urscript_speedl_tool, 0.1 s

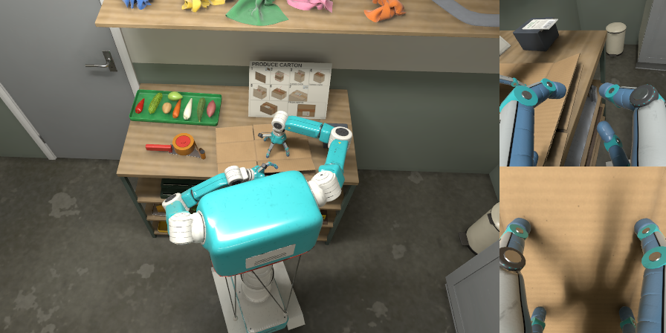R 137 1619 1155, -3 100 0, 63 2 78, 126, tips 0 -73 123, 72 0 123, 0 73 123, -73 0 123. L 114 1515 928, 85 43 30, 51 -52 -69, 102, tips 0 32 123, 32 0 123, 0 -84 114, -32 0 123. Base. Camera 1642, 0 84 54, 100 0 0

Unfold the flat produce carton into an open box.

speedl(in_tool([0.000, 0.000, 0.000, 0.00, 0.00, 0.00]), a=5) # right
rq_move(19) # right
set_thumb([0.000, 0.000, 0.000]) # right
set_index([0.000, 0.000, 0.000]) # right
set_middle([0.000, 0.000, 0.000]) # right
set_ring([0.000, 0.000, 0.000]) # right
speedl(in_tool([-0.164, -0.035, 0.052, 0.00, 0.00, 0.00]), a=5) # left
rq_move(48) # left
set_thumb([0.000, 0.000, 0.000]) # left
set_index([0.000, 0.000, 0.000]) # left
set_middle([0.000, 0.000, 0.000]) # left
set_ring([0.000, 0.000, 0.000]) # left
set_base([0.000, 0.000, 0.00])
